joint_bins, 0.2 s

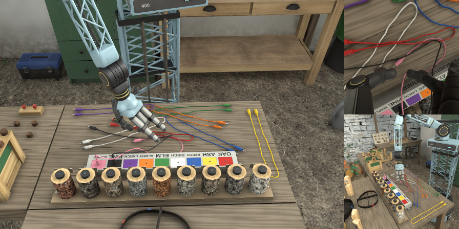R joints 51 61 25 117 114 -12 159, 561 -210 868, 12 16 -98, 66 73 20, 22, tips 0 -24 158, 30 122 159, 0 22 160, -30 120 161. Torso joints 718. Camera 1418 -291 1751, -70 19 -69, 28 96 -1

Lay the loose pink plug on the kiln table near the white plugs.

124 128 124 127 131 131 128 37 128 128 128 128 128 128 128 128 128 128 128 128 128
